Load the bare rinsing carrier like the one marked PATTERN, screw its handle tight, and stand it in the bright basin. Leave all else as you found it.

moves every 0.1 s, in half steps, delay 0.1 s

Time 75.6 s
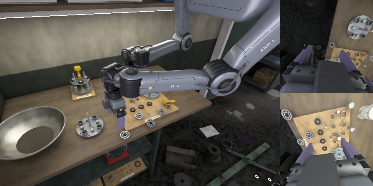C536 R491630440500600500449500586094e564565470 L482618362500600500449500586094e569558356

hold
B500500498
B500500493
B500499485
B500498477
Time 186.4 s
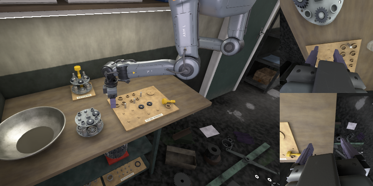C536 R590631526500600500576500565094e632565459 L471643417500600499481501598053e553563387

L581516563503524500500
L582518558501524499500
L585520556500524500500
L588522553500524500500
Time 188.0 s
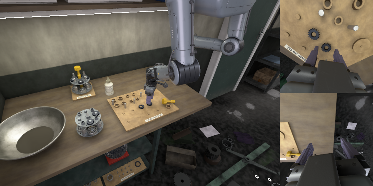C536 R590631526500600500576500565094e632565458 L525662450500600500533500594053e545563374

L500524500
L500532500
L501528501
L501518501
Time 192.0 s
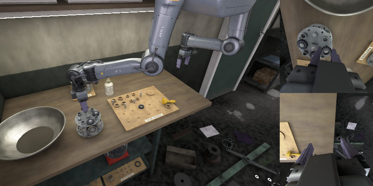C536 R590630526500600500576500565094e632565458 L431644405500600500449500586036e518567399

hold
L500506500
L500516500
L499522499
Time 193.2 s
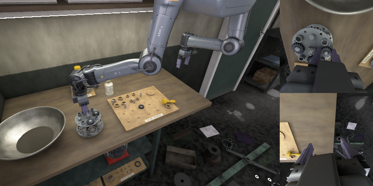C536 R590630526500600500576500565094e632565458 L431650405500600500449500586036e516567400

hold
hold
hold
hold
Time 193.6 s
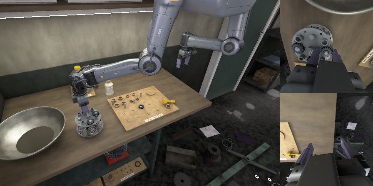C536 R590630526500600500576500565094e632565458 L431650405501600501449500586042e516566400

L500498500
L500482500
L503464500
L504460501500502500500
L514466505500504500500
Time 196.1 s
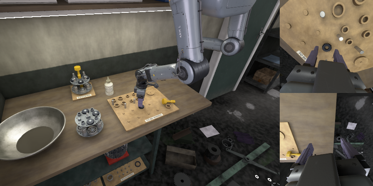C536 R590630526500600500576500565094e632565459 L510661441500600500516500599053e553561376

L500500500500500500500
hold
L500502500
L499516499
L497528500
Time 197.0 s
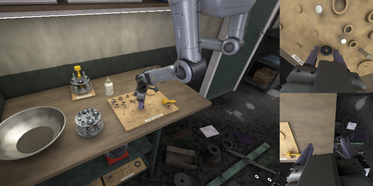C536 R590630526500600500576500565094e632565459 L511668441501600500516500599053e552562379

hold
L500500500499500501460
L500500500499500501460
L500500500500500500460
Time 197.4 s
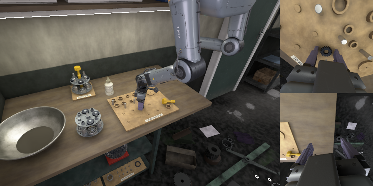C536 R590631526500600500576500565094e632565459 L511669441500600500516500599053e551562380

hold
L500500500500500500463
hold
L500496500
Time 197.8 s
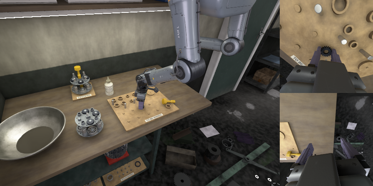C536 R590631526500600500576500565094e632565459 L511669441500600500516500599036e551562380

L499480499
L496462496500502500500
L480444486500512500500
L461432477500520500500
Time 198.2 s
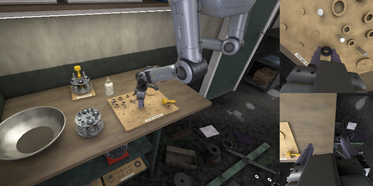C536 R590630526500600500576500565094e632565459 L510663441500600500518500598036e552562377

L440436465500522500500
L428446457500524500500
L421456453500524500500
L418464450500524500500
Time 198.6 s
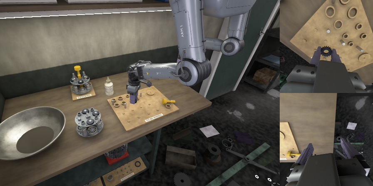C536 R590630526500600500576500565094e632565459 L496649432500600500536500593036e552560370

L417470451500524500500
L415472450500524500500
L414476449499524501500
L414480446499524501500
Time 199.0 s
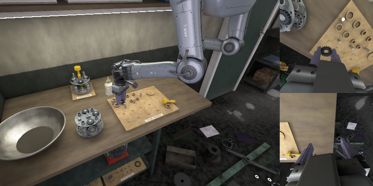C536 R590630526500600500576500565094e632565459 L477643421500600501552500585036e553561378

L414482446499524499500
L414482449499522499500
L412484447499522501500
L412486445499524501500
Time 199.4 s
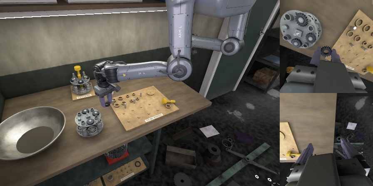C536 R590630526500600500576500565094e632565459 L458639409500600500567500574036e544565388

L412488445500524500500
L412490447500524500500
L414494449499524501500
L419498451499522501500
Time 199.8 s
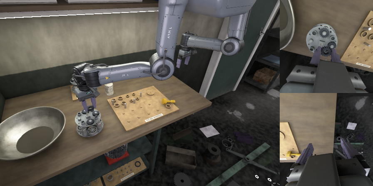C536 R590630526500600500576500565094e632565459 L439637397500600500580500560036e527567392

L441504464500516500500
L464512477500510500500
L484528491
L494538497
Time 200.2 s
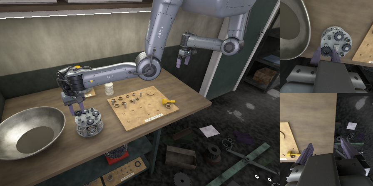C536 R590630526500600500576500565094e632565459 L427639390500600500586500551036e513566388

L500526500
hold
hold
hold
hold
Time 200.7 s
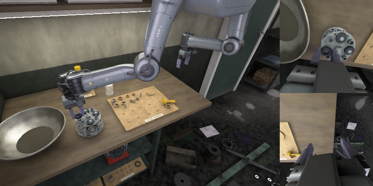C536 R590630526500600500576500565094e632565459 L427643390500600500586500551036e511565384

L501508501
L501516501
L500522500
L500524497
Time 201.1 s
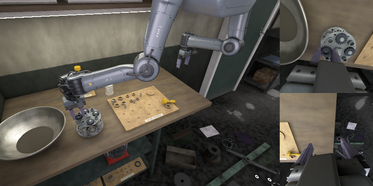C536 R590630526500600500576500565094e632565459 L428646390500600500586500551036e511565384

L500522500
L501516501
L501508499
hold
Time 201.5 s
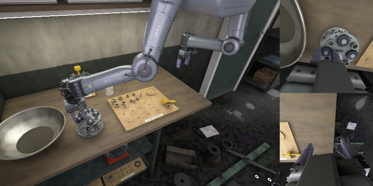C536 R590630526500600500576500565094e632565459 L428650390500600500586500551036e509564382

hold
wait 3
L501502501
hold
hold
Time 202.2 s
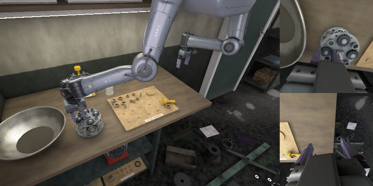C536 R590631526500600500576500565094e632565459 L428650390500600500586500551036e510564382

hold
L501502501500500500510
L501502501500500500506
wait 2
L500496500
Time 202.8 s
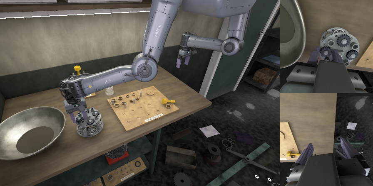C536 R590631526500600500576500565094e632565459 L428650390500600500586500551042e510564382

L499480499
L500464500
L503460503500498500500
L509464511500494500500
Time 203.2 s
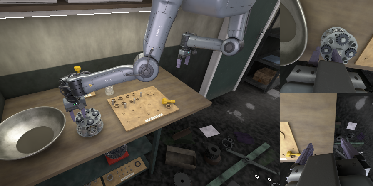C536 R590631526500600500576500565094e632565459 L428646390500600500586500551042e511565383

L521476533500484500500
L534488557500476500487
L547496572500470500500
L550502578500466500500
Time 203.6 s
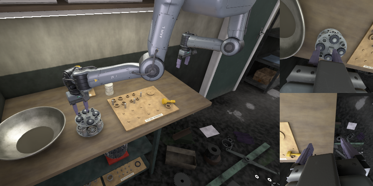C536 R590631526500600500576500565094e632565459 L432640397499600500580500560042e518567389

L552508579500466500500
L552512582501466499500
L552516582501464499500
L550518581500464500500
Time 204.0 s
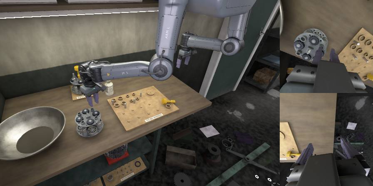C536 R590631526500600500576500565094e632565459 L444642415500600500561500579029e528567391

L552522579500466500500
L550526578500466500500
L547530575500466500500
L544534569500468500500
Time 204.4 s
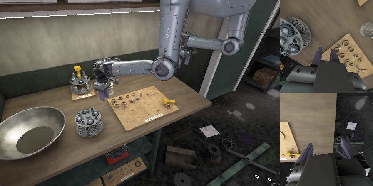C536 R590631526500600500576500565094e632565459 L455647433500600499537501593029e531567391

L534536551501474499500
L521534533503482500500
L509520517501490501500
hold
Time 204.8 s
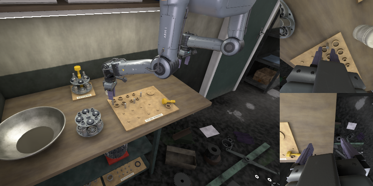C536 R590630526500600500576500565094e632565459 L462654445500600500518500598029e531567395

hold
hold
hold
hold
L499520499
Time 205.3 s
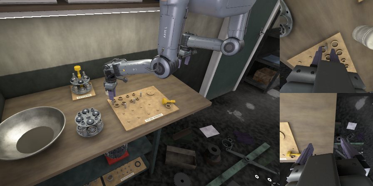C536 R590630526500600500576500565094e632565459 L463655445500600500516500599029e531567395

L499540499499500499500
L499542499
L497532500
L500518500
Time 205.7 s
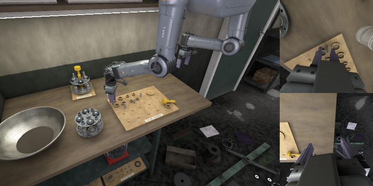C536 R590630526500600500576500565094e632565459 L462662445500600499516500599029e528567398

hold
hold
L500500500500500500471
hold
hold
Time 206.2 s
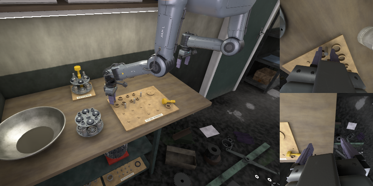C536 R590630526500600500576500565094e632565459 L462664445500600499516501599029e527567398

hold
hold
hold
L500496500
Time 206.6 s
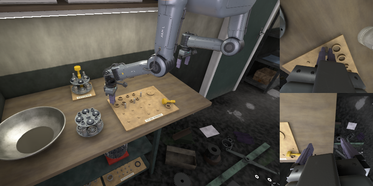C536 R590631526500600500576500565094e632565459 L462664445500600499516501599012e527567398

L500478500
L497456497
L490436482500496500500
L479424464500490500500
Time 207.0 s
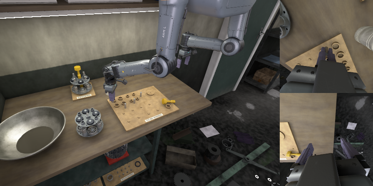C536 R590630526500600500576500565094e632565459 L462657444500600500516500599012e529567397

L466428446500490500500
L457438432500490500500
L451452421500490500500
L448464418500490500500
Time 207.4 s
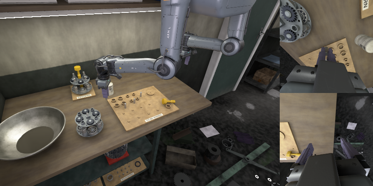C536 R590630526500600500576500565094e632565459 L454642431500600500508500600012e534567393

L445476415499490499500
L447486417499490499500
L457496432500492500500
L470502453499494501500
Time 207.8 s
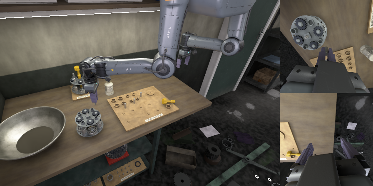C536 R590630526500600500576500565094e632565459 L442637413501600500501500600012e530567396

L485502475
L494502492
hold
hold
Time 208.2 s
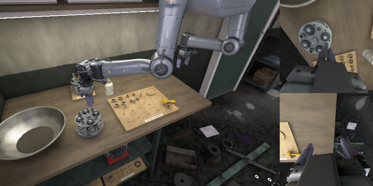C536 R590630526500600500576500565094e632565459 L439638408500600500499500600012e528567396

L500498500
hold
L501504499
L503512500
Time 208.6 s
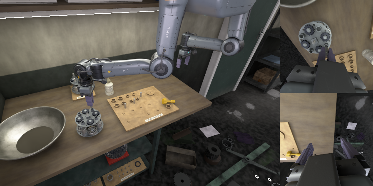C536 R590630526500600500576500565094e632565459 L439638408500600500499500600012e528567395

L503518500
L501522499
L500524500
L500520500
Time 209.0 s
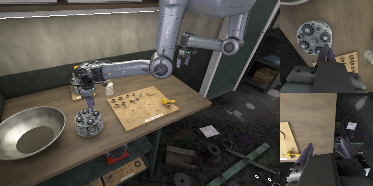C536 R590630526500600500576500565094e632565459 L440642408500600500499500600012e527567395

L500514500
hold
hold
hold
hold
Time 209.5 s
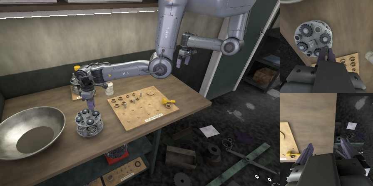C536 R590630526500600500576500565094e632565459 L440645408500600500499500600012e527567395

hold
L499500499501500499500
hold
L499498501
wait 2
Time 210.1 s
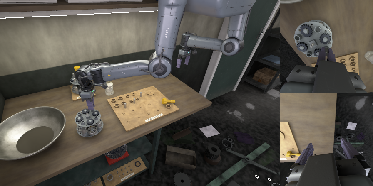C536 R590630526500600500576500565094e632565459 L440645408501600500499500600012e526567396

L500500500500500500510
hold
hold
hold
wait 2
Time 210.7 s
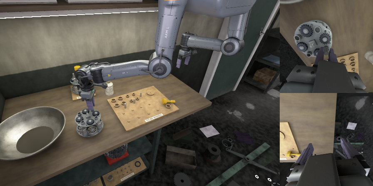C536 R590630526500600500576500565094e632565459 L440645408501600500499500600022e526567396

L500498500
L501482499
L503468500
L517468511500498500500
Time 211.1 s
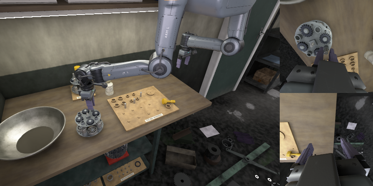C536 R590630526500600500576500565094e632565459 L440643408501600500499500600022e527567396

L535478524500496500507
L559494539500494500500
L576506550500492500500
L586514554500492500500
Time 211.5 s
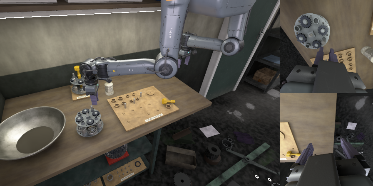C536 R590631526500600500576500565094e632565459 L447638413500600500496500600024e534567395

L587520557500492500500
L585528556500490500500
L582532556500490500500
L579538553500492500500
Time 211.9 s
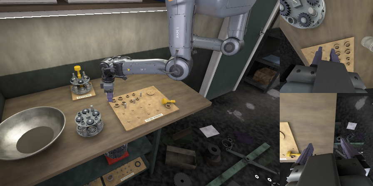C536 R590631526500600500576500565094e632565459 L466642426500600500489500599029e546565389

L575544549501492499500
L556546537501492499500e508498497
L535540524e501500501
L513522510501498501500
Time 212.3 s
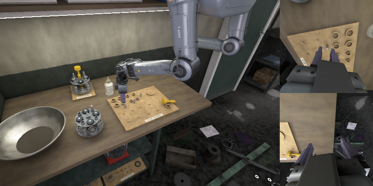C536 R590630526500600500576500565094e632565459 L482652436501600500482500598029e549564386

hold
hold
hold
L501522499499500499500
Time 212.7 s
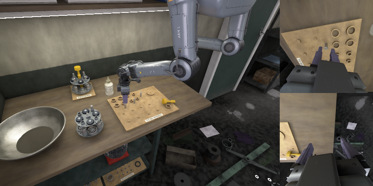C536 R590630526500600500576500565094e632565459 L484655438500600501482499598029e550564387

L501542499
L500542500
L500532500
L500518500
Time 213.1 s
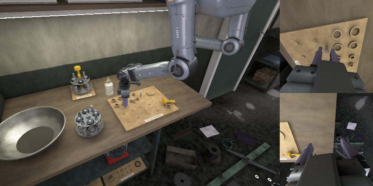C536 R590630526500600500576500565094e632565459 L484661437501600500481500598029e548565389

hold
hold
L500500500500500500471
hold
hold
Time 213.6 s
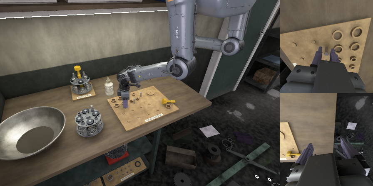C536 R590631526500600500576500565094e632565459 L484664437501600500482500598029e547565390

hold
hold
hold
L500496500
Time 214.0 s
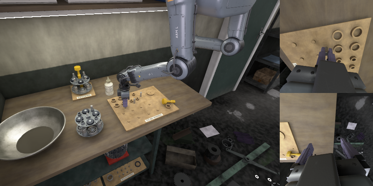C536 R590630526500600500576500565094e632565459 L484664437501600500482500598012e547565390

L500478500
L497458497
L485438481500498500500
L469426463500496500500
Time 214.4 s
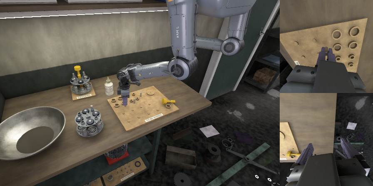C536 R590630526500600500576500565094e632565459 L484659437501600500481500598012e548564389

L456432445500496500500
L447444434500496500500
L441456425499496499500
L437466421497496500500
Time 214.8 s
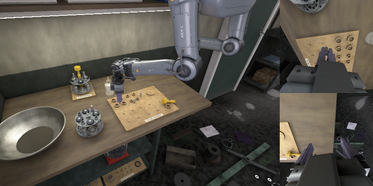C536 R590631526500600500576500565094e632565459 L475644426500600500479500598012e552563387

L435474420499496501500
L435480420500496500500
L435486420500496500500
L438492423499496501500
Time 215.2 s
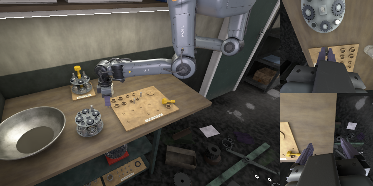C536 R590630526500600500576500565094e632565459 L461638408501600500476500597012e548565393

L450500436499496501500
L463504454
L481502477
hold
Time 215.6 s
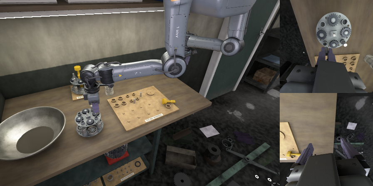C536 R590630526500600500576500565094e632565459 L450638394500600500473500596012e539567397

L500500500
hold
hold
L499508499
